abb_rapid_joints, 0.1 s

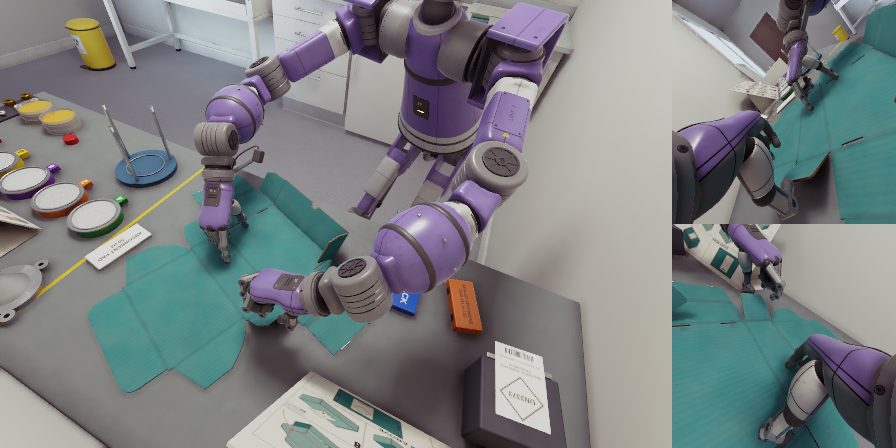R joints 91 26 -64 68 70 -53 2, 647 -60 815, -8 15 -99, 83 56 1, 62, tips 18 -8 123, 15 96 126, 6 44 74, -10 40 66. L joints 104 26 -80 38 131 -50 -87, 715 136 851, 30 -19 -93, -29 91 -28, 32, tips 14 -14 108, 16 -79 109, 6 -44 74, -10 -40 66. Torso joints 378. Base. Camera 844 378 1378, -53 -42 -74, -68 73 8
T_ROB_R: MoveAbsJ [91.4,26.1,-63.7,67.9,70.1,-53.4,2.1], vmax, fine, tool0;
T_ROB_R: g_MoveTo 62.5;
T_ROB_R: Set_thumb [17.7,-7.5,123.0];
T_ROB_R: Set_index [15.4,96.0,125.7];
T_ROB_R: Set_middle [6.0,44.0,74.0];
T_ROB_R: Set_ring [-10.1,40.0,66.2];
T_ROB_L: MoveAbsJ [104.0,25.6,-80.2,37.5,130.9,-50.2,-87.3], vmax, fine, tool0;
T_ROB_L: g_MoveTo 32.3;
T_ROB_L: Set_thumb [13.9,-13.9,107.9];
T_ROB_L: Set_index [15.6,-78.8,108.8];
T_ROB_L: Set_middle [6.1,-43.5,74.3];
T_ROB_L: Set_ring [-9.9,-40.1,66.0];
Set_torso [377.7];
Set_base [0.0,0.0,0.0];

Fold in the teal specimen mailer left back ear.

T_ROB_R: MoveAbsJ [90.6,25.7,-64.0,67.2,70.2,-52.8,1.4], vmax, fine, tool0;
T_ROB_R: Set_thumb [19.1,-7.1,123.0];
T_ROB_R: Set_index [17.4,95.0,126.7];
T_ROB_R: Set_middle [6.0,43.9,73.9];
T_ROB_R: Set_ring [-10.1,40.0,66.1];
T_ROB_L: MoveAbsJ [102.6,26.3,-78.0,35.8,131.6,-51.3,-91.2], vmax, fine, tool0;
T_ROB_L: g_MoveTo 28.2;
T_ROB_L: Set_thumb [18.7,-17.5,106.8];
T_ROB_L: Set_index [15.2,-78.7,108.8];
T_ROB_L: Set_middle [6.2,-43.5,73.9];
T_ROB_L: Set_ring [-9.9,-40.1,65.7];
Set_base [0.2,-0.1,0.0];
